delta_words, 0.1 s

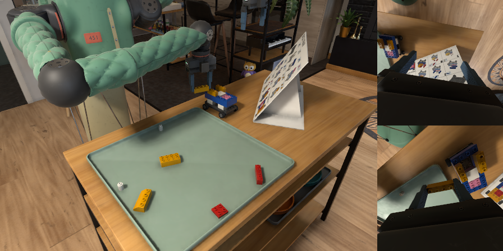R 35 431 932, 0 100 0, 93 0 37, 63. L 283 258 1202, 0 100 0, 82 0 57, 110. Base. Camera 558, -2 55 83, 100 3 0

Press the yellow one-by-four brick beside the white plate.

R right 23 up 6 away 36 ccw 9 close 10 L right 0 tipaway 0 B500500500
